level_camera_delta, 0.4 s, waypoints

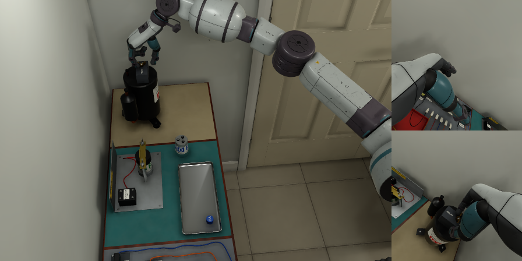R -201 968 1125, 0 100 0, -97 0 -24, 23, tips 21 27 153, 22 89 155, 9 54 93. L -1 835 147, -48 44 76, 79 -17 60, 119, tips 21 13 152, 30 -130 154, 6 -130 154. Base. Camera 1259, -1 77 63, 100 1 0

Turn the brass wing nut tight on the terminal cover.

R501501499500525500501t500500500i499502500m500500500 L500500500 B500500500
